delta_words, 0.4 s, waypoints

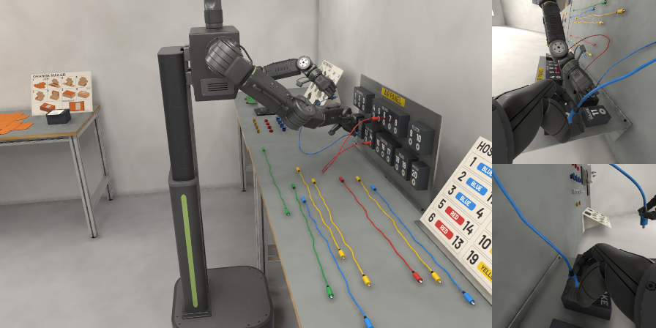R 439 597 1727, 65 75 14, -14 -6 99, 4, tips 15 26 91, 16 47 92, 5 37 55, -8 35 49, -18 35 44. L 365 467 1846, 63 78 1, -9 7 99, 3, tips 14 -27 90, 16 -47 92, 6 -38 54, -8 -35 48, -18 -35 44. Base. Camera 687, -2 38 92, 100 5 0

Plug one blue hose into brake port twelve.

R right 4 up 1 tipaway 0 close 4t500507497i501495496m500500499r500500499l500500499 L right 0 close 3t501495498i501504498m500500500r500500500l500500500 B500500500
